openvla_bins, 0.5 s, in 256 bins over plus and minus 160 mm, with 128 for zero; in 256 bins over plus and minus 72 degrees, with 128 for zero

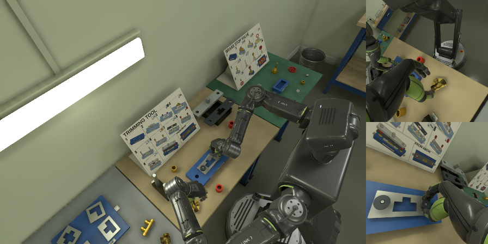R 178 171 1221, 6 60 80, -37 -73 58, 20, tips 10 28 124, 25 62 124, 9 66 125, -10 43 56, -22 42 51. L 57 363 1044, -7 64 77, -92 25 -30, 43, tips 15 -18 124, 24 -75 125, 6 -76 125, -10 -40 66, -21 -39 59. Base. Camera 1143, -6 -60 -79

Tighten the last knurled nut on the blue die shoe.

128 128 128 129 135 137 0 127 126 129 128 128 128 128 128 128 128 128 128 128 128 128 128 128 128 128 128 128 113 128 128 128 128 128 128 128 128 128 128 128 128 128 128 128 128 128 128
